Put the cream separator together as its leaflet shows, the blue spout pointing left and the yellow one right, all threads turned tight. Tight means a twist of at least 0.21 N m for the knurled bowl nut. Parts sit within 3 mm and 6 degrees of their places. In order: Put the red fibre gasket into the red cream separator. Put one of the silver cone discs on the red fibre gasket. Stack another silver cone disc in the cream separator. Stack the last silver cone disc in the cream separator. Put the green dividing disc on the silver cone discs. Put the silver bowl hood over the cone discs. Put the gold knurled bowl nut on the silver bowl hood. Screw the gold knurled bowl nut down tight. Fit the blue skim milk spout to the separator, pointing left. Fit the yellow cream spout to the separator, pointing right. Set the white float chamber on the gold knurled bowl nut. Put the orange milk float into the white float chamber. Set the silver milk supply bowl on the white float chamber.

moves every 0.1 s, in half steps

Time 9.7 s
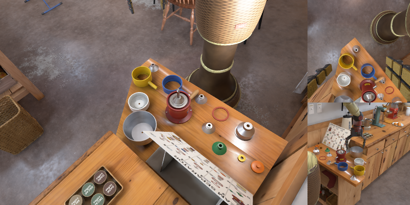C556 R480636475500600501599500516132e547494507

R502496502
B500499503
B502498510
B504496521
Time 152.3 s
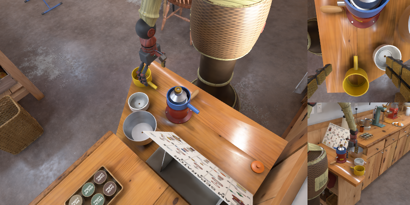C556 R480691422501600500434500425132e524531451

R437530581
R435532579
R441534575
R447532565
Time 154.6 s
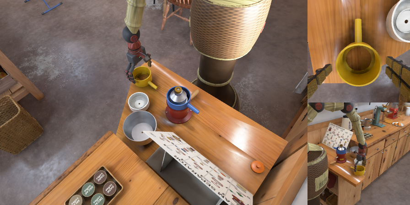C556 R460714444501600500434501425132e505551463

R504520502
R504508502
hold
hold
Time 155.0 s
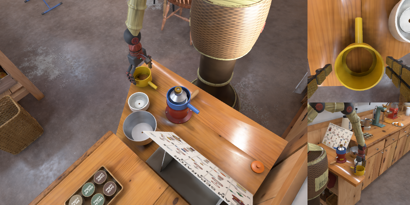C556 R461716445500600500434500425132e504554463

hold
R500496500500502500472
hold
hold
hold
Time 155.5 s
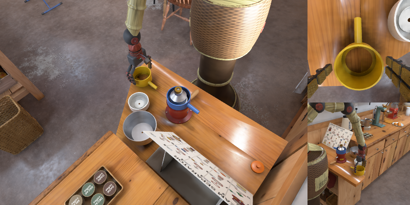C556 R460716444500600500433500426129e504554463

hold
hold
hold
hold
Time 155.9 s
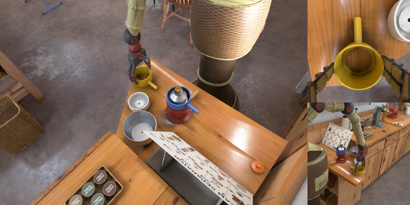C556 R460716444500600500433500426111e504554463

hold
hold
R504484500500496500504
R508462496500490500500
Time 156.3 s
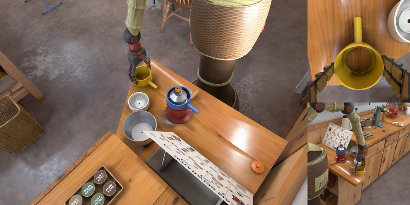C556 R460715444500600500434500424111e504553463

R516436484500474502500
R530420468500452500500
R539414455500434500500
R543418451500426498500
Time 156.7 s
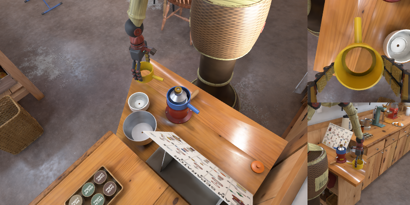C556 R467699437499600500467499406111e512540461

R543424449500424498500
R543430449500424498500
R543434451500424498500
R543436451500424498500
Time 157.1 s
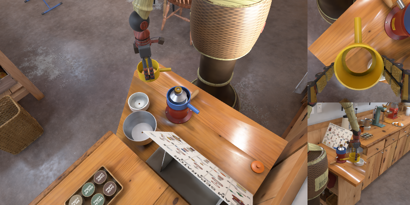C556 R475685427500600500522500402111e522529457

R543436449500424500500
R543440449500424500500
R543442451500424498500
R543446451500424498500
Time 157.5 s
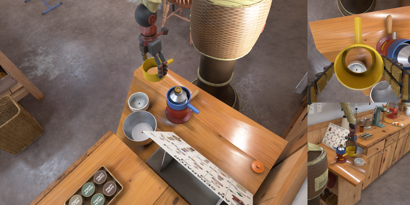C556 R484673416500600500571500429111e531520454

R543448449500424500500
R543452449500424500500
R543454451500426500500
R543460451500426498500
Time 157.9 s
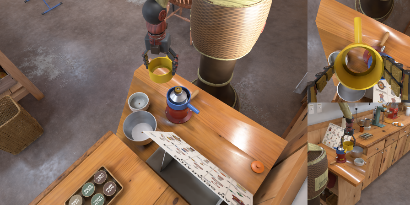C556 R493664406499600500597501477111e540514452

R543464451500426498500
R541468449500424500500
R541476451500424500500
R543486451500426500500
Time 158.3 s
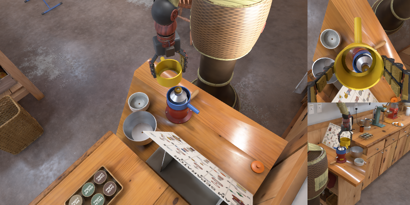C556 R501659395500600501595500533111e546511449

R543504453498426500500
R541528453498428500500
R534552464500442498500
R520564478500464500500
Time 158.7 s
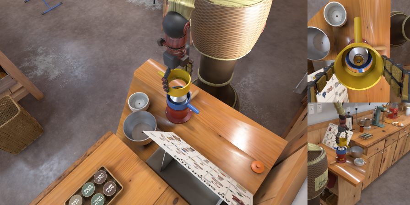C556 R509666386500600501570499572111e548516441

R510560492498484500500
R504544502
R502524504498500500500
hold
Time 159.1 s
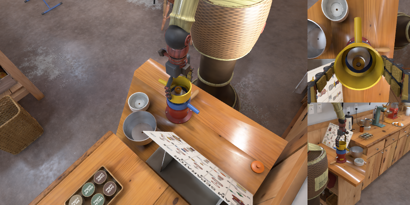C556 R510675386500600500566500575111e546522437

hold
R500496502
hold
hold
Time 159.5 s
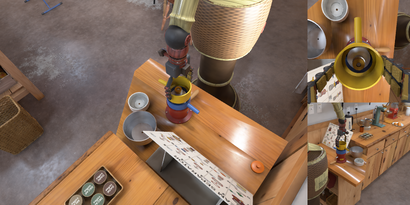C556 R509675386500600500567500575111e546523437

hold
R500496504
hold
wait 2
R500500502
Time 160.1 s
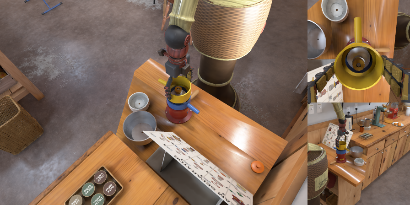C556 R509675386500600500567500575111e546522437

R502504500
R502506500
R502506502
R500506502
